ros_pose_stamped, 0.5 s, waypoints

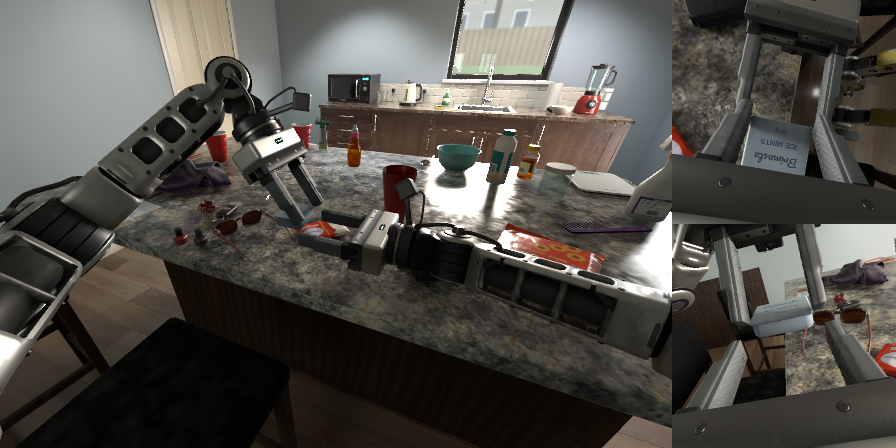R 478 218 128, 0 100 0, 100 0 0, 73. L 479 239 161, 0 -56 -83, -100 1 -1, 56. Camera 124 35 358, 80 34 -49, 39 -92 0
right_pose: {position: {x: 0.4778, y: 0.2178, z: 0.1282}, orientation: {x: -0.500, y: -0.501, z: -0.500, w: 0.499}}
right_gripper: {position: 0.0730}
left_pose: {position: {x: 0.4791, y: 0.2385, z: 0.1611}, orientation: {x: 0.674, y: -0.678, z: 0.209, w: 0.206}}
left_gripper: {position: 0.0559}

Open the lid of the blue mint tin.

right_pose: {position: {x: 0.4775, y: 0.2382, z: 0.1288}, orientation: {x: -0.500, y: -0.501, z: -0.500, w: 0.498}}
left_pose: {position: {x: 0.4791, y: 0.2387, z: 0.1609}, orientation: {x: 0.674, y: -0.678, z: 0.209, w: 0.206}}
left_gripper: {position: 0.0430}
